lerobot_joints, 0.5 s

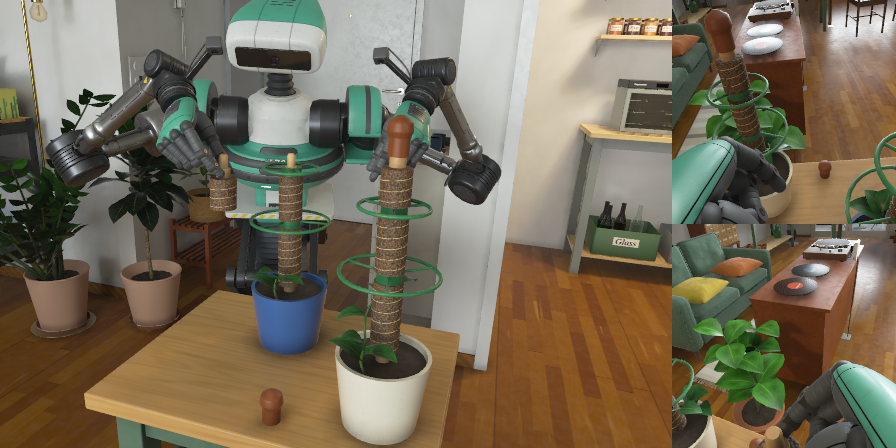R joints 84 42 -44 113 58 -80 85, 579 -61 347, 15 62 -77, 97 -23 0, 8, tips 15 30 124, 15 61 125, 7 45 63, -10 43 56, -22 42 51. L joints 62 55 -14 120 78 -91 53, 503 189 338, -2 -48 -87, -100 4 0, 42, tips 15 -7 125, 15 -86 126, 7 -43 74, -10 -40 66, -21 -39 60. Torso joints 156. Base. Camera 1390 81 516, -95 5 -30, 4 100 4
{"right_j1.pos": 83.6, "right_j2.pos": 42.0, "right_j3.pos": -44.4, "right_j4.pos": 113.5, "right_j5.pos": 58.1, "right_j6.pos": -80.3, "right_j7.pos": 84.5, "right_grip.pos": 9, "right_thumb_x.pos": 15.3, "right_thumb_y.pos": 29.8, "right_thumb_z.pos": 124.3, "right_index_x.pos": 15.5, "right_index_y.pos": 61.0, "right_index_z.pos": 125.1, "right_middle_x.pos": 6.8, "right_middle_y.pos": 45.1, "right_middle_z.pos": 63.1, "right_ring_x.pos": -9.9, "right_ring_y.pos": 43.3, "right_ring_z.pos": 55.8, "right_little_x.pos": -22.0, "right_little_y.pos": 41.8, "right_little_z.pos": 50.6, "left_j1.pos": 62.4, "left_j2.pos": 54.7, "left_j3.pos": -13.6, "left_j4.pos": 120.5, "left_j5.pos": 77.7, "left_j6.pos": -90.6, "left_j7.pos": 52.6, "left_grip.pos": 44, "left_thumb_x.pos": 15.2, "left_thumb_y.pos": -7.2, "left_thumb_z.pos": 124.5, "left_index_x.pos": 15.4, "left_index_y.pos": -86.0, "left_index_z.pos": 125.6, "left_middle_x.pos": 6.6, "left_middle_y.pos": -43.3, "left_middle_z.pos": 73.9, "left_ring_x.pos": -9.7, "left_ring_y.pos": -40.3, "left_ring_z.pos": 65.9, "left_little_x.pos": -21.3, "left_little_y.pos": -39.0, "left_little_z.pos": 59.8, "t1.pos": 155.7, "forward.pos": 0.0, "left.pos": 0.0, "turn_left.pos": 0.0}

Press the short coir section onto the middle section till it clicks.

{"right_j1.pos": 97.5, "right_j2.pos": 30.0, "right_j3.pos": -42.0, "right_j4.pos": 105.4, "right_j5.pos": 69.3, "right_j6.pos": -88.6, "right_j7.pos": 79.2, "right_grip.pos": 0, "right_thumb_x.pos": 17.3, "right_thumb_y.pos": 45.3, "right_thumb_z.pos": 119.5, "right_index_x.pos": 18.1, "right_index_y.pos": 47.0, "right_index_z.pos": 120.1, "right_middle_x.pos": 6.8, "right_middle_y.pos": 45.2, "right_middle_z.pos": 63.1, "right_ring_x.pos": -10.5, "right_ring_y.pos": 43.2, "right_ring_z.pos": 56.0, "right_little_x.pos": -21.7, "right_little_y.pos": 41.8, "right_little_z.pos": 50.5, "left_j1.pos": 62.3, "left_j2.pos": 54.7, "left_j3.pos": -13.6, "left_j4.pos": 120.5, "left_j5.pos": 77.7, "left_j6.pos": -90.5, "left_j7.pos": 52.6, "left_grip.pos": 45, "left_thumb_x.pos": 15.1, "left_thumb_y.pos": -7.3, "left_thumb_z.pos": 124.5, "left_index_x.pos": 15.4, "left_index_y.pos": -86.2, "left_index_z.pos": 125.6, "left_middle_x.pos": 6.6, "left_middle_y.pos": -43.9, "left_middle_z.pos": 73.4, "left_ring_x.pos": -9.7, "left_ring_y.pos": -40.3, "left_ring_z.pos": 66.0, "left_little_x.pos": -21.2, "left_little_y.pos": -39.0, "left_little_z.pos": 59.9, "t1.pos": 156.2, "forward.pos": 0.1, "left.pos": 0.0, "turn_left.pos": 0.0}
